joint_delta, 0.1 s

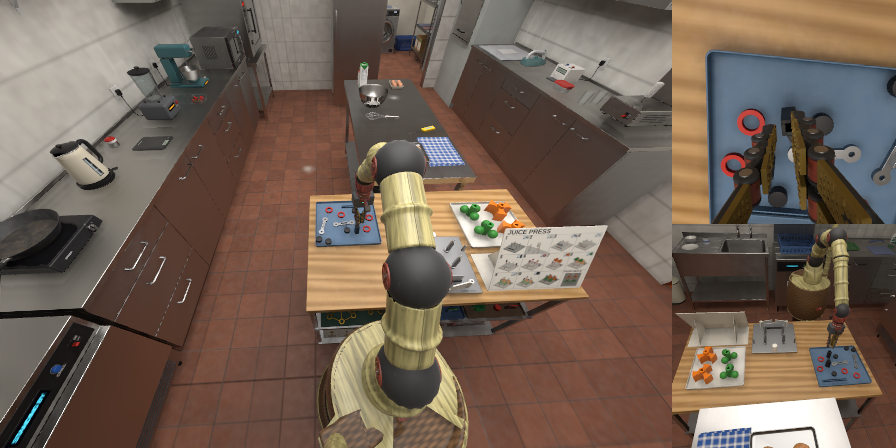R joints 22 34 27 76 0 43 -8, 641 -246 942, 0 -1 -100, 24 97 -1, 15. Torso joints 306. Base. Camera 49 157 1792, 57 -26 -78, -42 -91 0

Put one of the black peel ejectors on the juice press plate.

R495518501486504490475500 B500500500
